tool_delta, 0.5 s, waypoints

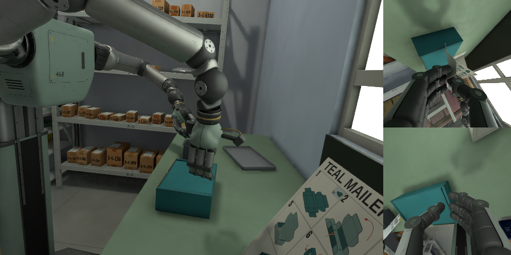R 55 255 596, 4 98 20, -41 20 -89, 7, tips 0 -14 145, 23 12 146, 0 11 146, -23 12 146. L 1 243 948, 29 51 -81, 85 -53 -2, 0, tips 0 8 144, 23 -1 145, 0 -6 147, -23 -2 146. Base. Camera 1218, 2 23 97, 100 -7 0

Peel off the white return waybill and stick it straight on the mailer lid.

R500501500500500500501t500500500i500500500m500500501r500500500 L446544543489531522501t500493497i500499499m500507497r500501499 B500500500
